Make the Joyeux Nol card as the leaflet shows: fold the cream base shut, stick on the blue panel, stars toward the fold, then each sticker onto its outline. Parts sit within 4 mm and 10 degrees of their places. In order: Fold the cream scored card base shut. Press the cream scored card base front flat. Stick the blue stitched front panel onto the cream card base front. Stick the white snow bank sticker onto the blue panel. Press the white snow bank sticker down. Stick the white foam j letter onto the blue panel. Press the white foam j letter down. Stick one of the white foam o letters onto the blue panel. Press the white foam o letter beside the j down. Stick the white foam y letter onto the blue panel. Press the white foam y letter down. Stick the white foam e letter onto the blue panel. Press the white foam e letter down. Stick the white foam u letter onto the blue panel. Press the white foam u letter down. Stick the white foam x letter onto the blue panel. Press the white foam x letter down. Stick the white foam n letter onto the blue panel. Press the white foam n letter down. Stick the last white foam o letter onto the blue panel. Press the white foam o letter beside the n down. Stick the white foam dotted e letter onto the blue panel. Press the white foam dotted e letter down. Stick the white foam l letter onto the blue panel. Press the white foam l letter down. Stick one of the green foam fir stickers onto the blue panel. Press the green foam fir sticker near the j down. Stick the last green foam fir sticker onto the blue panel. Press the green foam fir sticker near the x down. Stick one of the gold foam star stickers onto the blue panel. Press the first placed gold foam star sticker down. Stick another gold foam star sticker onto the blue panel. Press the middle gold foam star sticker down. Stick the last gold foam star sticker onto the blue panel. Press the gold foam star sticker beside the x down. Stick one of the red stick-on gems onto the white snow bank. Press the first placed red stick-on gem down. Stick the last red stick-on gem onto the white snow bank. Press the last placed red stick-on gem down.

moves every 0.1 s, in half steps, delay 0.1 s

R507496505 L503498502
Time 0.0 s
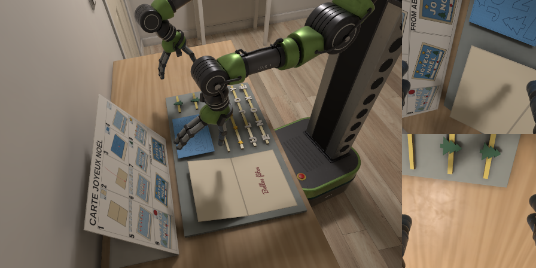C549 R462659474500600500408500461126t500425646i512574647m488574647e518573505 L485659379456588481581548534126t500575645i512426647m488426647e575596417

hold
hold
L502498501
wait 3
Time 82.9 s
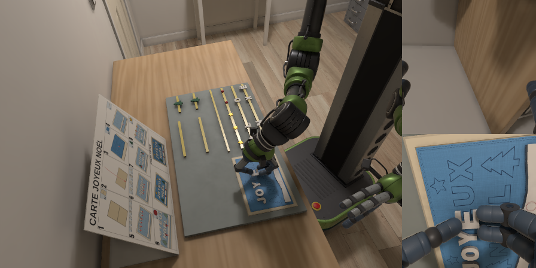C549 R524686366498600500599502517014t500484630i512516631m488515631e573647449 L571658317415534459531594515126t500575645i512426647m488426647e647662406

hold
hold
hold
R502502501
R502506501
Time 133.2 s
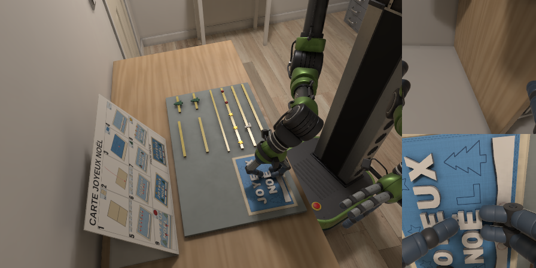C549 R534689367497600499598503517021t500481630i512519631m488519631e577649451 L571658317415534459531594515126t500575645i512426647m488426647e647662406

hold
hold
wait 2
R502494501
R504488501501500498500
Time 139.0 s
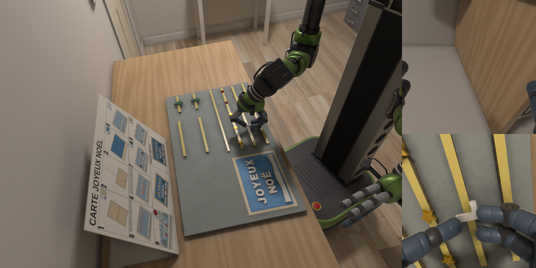C549 R525685416497600500600503502013t500485629i512516631m488513630e585661486 L571658317415534459531594515126t500575645i512426647m488426647e647662406

R516480426
R520486403
R523494391
R525498385
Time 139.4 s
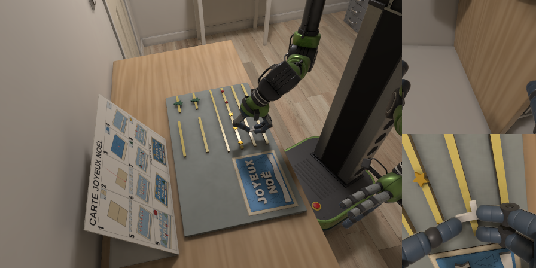C549 R527682404497600500600503502013t500485629i512516631m488513630e581659476 L571658317415534459531594515126t500575645i512426647m488426647e647662406

R523504389
R523508396
R518512410498502499500
R517514424
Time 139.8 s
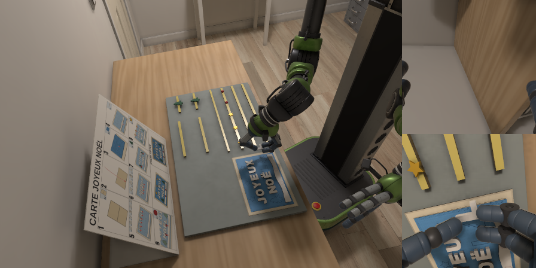C549 R531682384497600501600503502013t500485629i512516631m488513630e578654461 L571658317415534459531594515126t500575645i512426647m488426647e647662406

R512514442
R510514458
R506510475
hold
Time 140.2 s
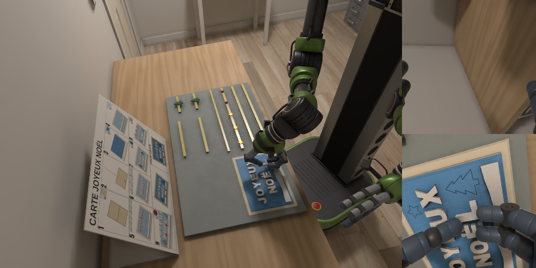C549 R533685372498600500600502501013t500485629i512516631m488513630e577650452 L571658317415534459531594515126t500575645i512426647m488426647e647662406

hold
hold
hold
R502504504500496500500
R502510504500494500500
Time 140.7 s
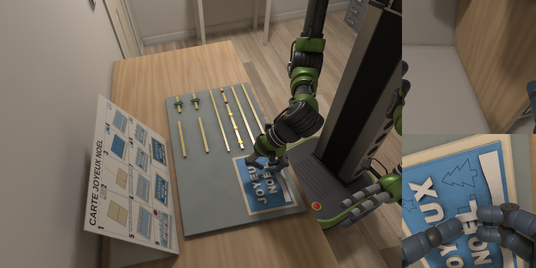C549 R533686371498600500600502501013t500485629i512516631m488513630e577649451 L571658317415534459531594515126t500575645i512426647m488426647e647662406

R502512504
R500512503
hold
hold
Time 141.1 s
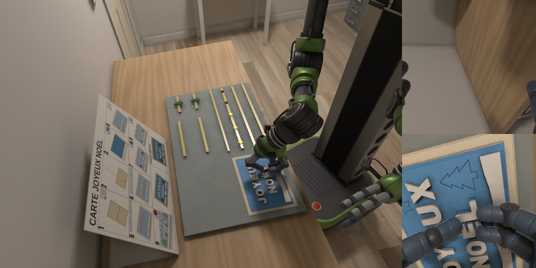C549 R534688371498600500600502503013t500485629i512516631m488513630e577650452 L571658317415534459531594515126t500575645i512426647m488426647e647662406

hold
hold
Rt500501499i500498499
Rt500500501i500499500
Rt500498500i500502500m500502500
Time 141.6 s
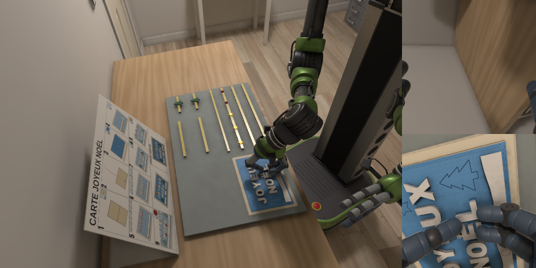C549 R533688371498600500600502503013t500485629i512516631m488513630e577650452 L571658317415534459531594515126t500575645i512426647m488426647e647662406

Rt500497500i500503500m500503500
Rt500496500i500504500m500504500
Ri500502500
Rm500503501
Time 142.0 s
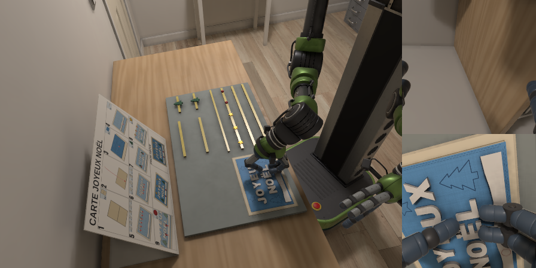C549 R533689371498600500600502503019t500481630i512518631m488516630e577650452 L571658317415534459531594515126t500575645i512426647m488426647e647662406

hold
R500496503
R500492503i500500499
R511488505500500493500
R526490509501500478500
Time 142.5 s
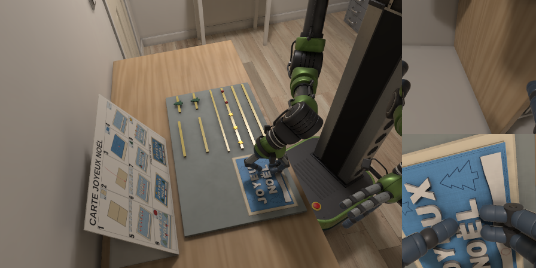C549 R534688371498600500600502503021t500480630i512519631m488519631e577650452 L571658317415534459531594515126t500575645i512426647m488426647e647662406

R531494512501500474500
R522502511
R511508505
R503514502
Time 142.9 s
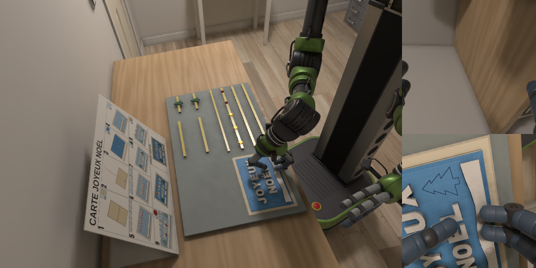C549 R538687372510600501599490503021t500480630i512519630m488519631e576650452 L571658317415534460531594515126t500575645i512426647m488426647e647662406

R502514501
hold
hold
hold
R502496504t500493502i500504500m500505500
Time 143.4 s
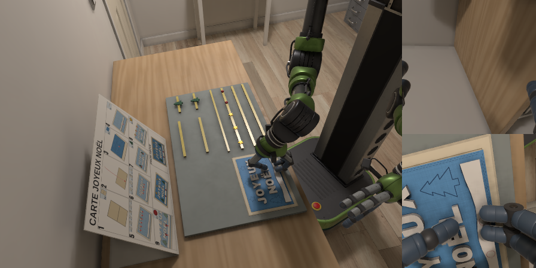C549 R538689372510600500599490503020t500482628i512519630m488519631e576650452 L571658317415534459531594515126t500575645i512426647m488426647e647662406

R501484506t500491502i500505500
R488472521t500490502
R472464539t500495501
R452468567t500501500
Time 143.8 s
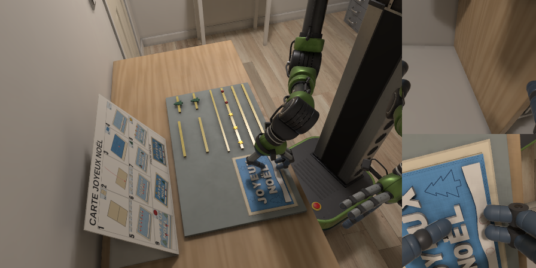C549 R537686373510600501599490503033t500473630i512523630m488523631e576650453 L571658317415534460531594515126t500575645i512426647m488426647e647662406

R438474586
R429480599499498502500
R427486603499496504500
R426490604500496507500
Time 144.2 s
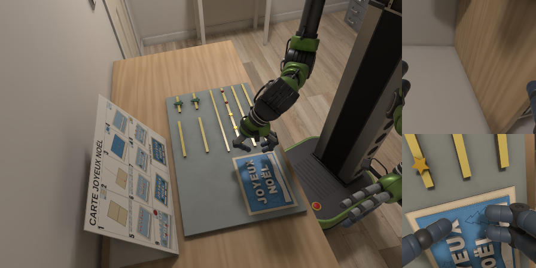C549 R526681388510600500599490504032t500475630i512524630m488523631e574653460 L571658317415534460531594515126t500575645i512426647m488426647e647662406

R426492604500496507500
R426494604500494507500
R426496604500494510500
R426498604500494510500
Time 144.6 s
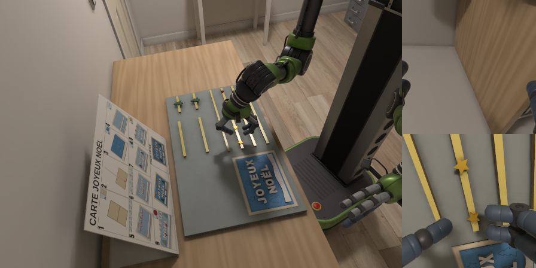C549 R513680407506600500600494507032t500475630i512524630m488523631e574657471 L571658317415534460531594515126t500575645i512426647m488426647e647662406

R426500604500494510500
R426502604500494507500
R424502603500494507500
R426504604500496507500
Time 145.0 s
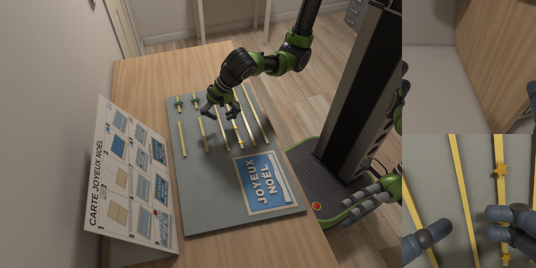C549 R499680425501600500599499511032t500475630i512524630m488523631e574659480 L571658317415534460531594515126t500575645i512426647m488426647e647662406

R424504603
R426508604499498504500
R427510603
R435512591
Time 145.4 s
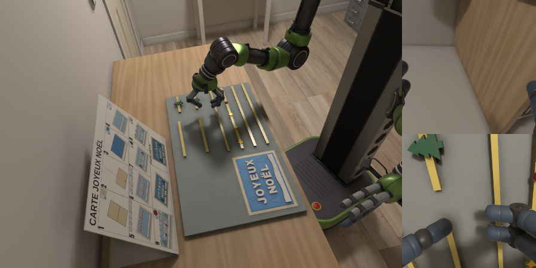C549 R486682443498600499599502513032t500475630i512524630m488523631e573660486 L571658317415534460531594515126t500575645i512426647m488426647e647662406

R444512578
R458512559
R471510541502500501500
R484506523
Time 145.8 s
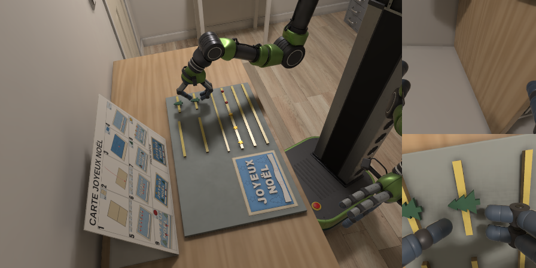C549 R476684456498600499599502513032t500475630i512524630m488523631e570659488 L571658317415534459531594515126t500575645i512426647m488426647e647662406

hold
hold
hold
R503508502
R503516502
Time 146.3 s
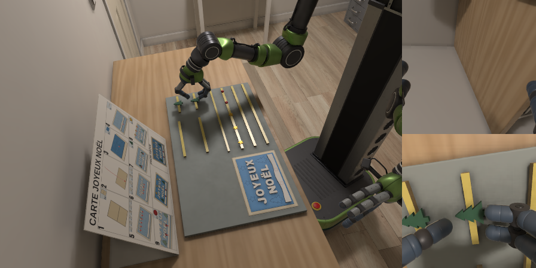C549 R475685458498600500599502513032t500475630i512524630m488523631e570659489 L571658317415534459531594515126t500575645i512426647m488426647e647662406

R503518502
R502516501
hold
hold
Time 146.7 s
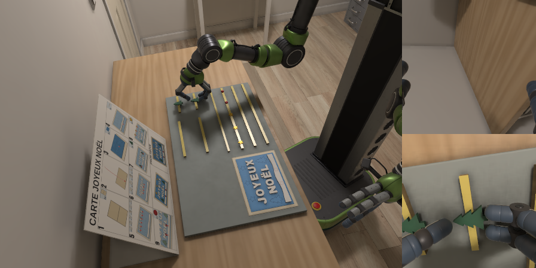C549 R475688458498600500599502513032t500475630i512524630m488523631e571660489 L571658317415534459531594515126t500575645i512426647m488426647e647662406

hold
hold
Rt500506500i500495500m500495500
hold
Rt500506500i500495500m500495500
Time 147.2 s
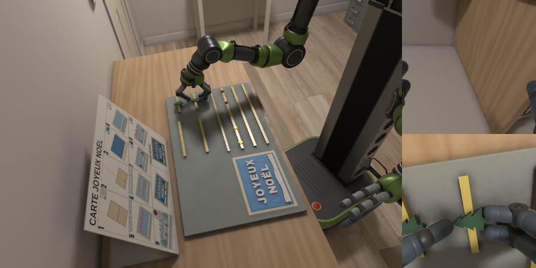C549 R475688458498600500599502513027t500478630i512522630m488521631e571660489 L571658317415534459531594515126t500575645i512426647m488426647e647662406

Rt500501499i500499500m500499500
Rt500502498i500499499m500498498
hold
Rt500503499i500498499m500497499
hold
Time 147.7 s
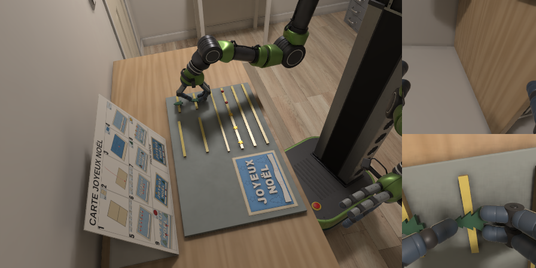C549 R475688458498600500599502513022t500480629i512519630m488520630e571660489 L571658317415534459531594515126t500575645i512426647m488426647e647662406

R502496501
R502490501t500502499i500499500
R504480498m500498499
R508472489
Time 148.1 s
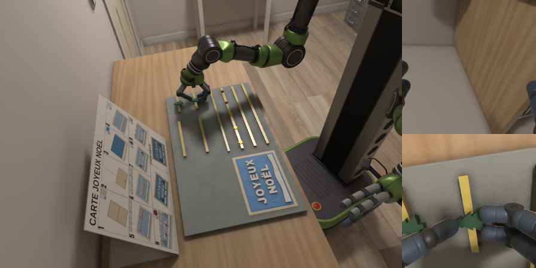C549 R475688458498600500599502513021t500481629i512519630m488519631e571660489 L571658317415534459531594515126t500575645i512426647m488426647e647662406

R518470471
R530476448
R543482425
R553488408
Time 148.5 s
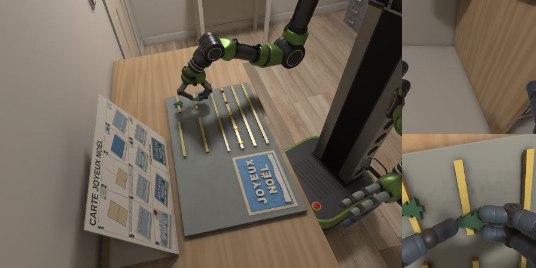C549 R478683454498600500599502513021t500481629i512519630m488519631e570659488 L571658317415534459531594515126t500575645i512426647m488426647e647662406

R560490398
R564494393
R565494392
R563496390
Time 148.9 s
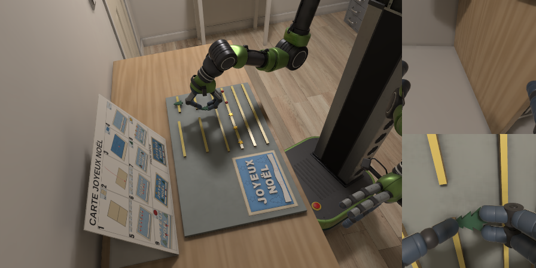C549 R487682436497600500599503513021t500481629i512519630m488519630e572659484 L571658317415534459531594515126t500575645i512426647m488426647e647662406

R562496392
R564498393
R564498393500498500500
R564498393
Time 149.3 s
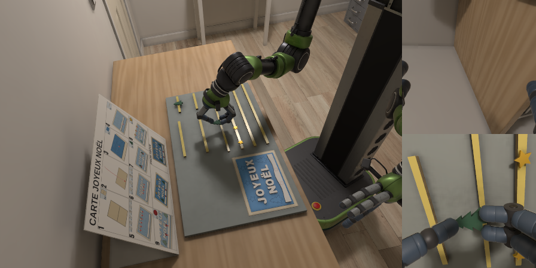C549 R498681417497600500599503513021t500481629i512519630m488519630e572658477 L571658317415534459531594515126t500575645i512426647m488426647e647662406

R562500392
R564500393498498499500
R562500392
R562502392
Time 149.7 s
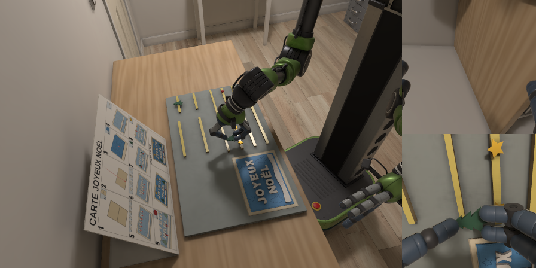C549 R509681397497600500599503514021t500481629i512519630m488519630e572656468 L571658317415534459531594515126t500575645i512426647m488426647e647662406

R564504393
R564504393
R564504393
R564506393
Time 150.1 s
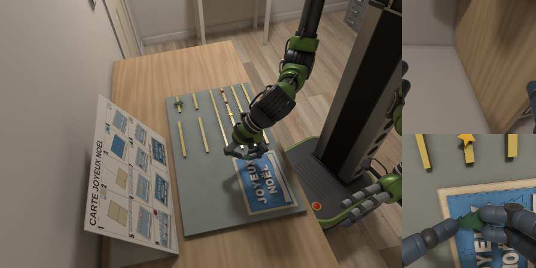C549 R520682377497600500599503514021t500481629i512519630m488519630e573651456 L571658317415534459531594515126t500575645i512426647m488426647e647662406

R562506396
R557508403t500502499i500498499
R550508416
R543508430
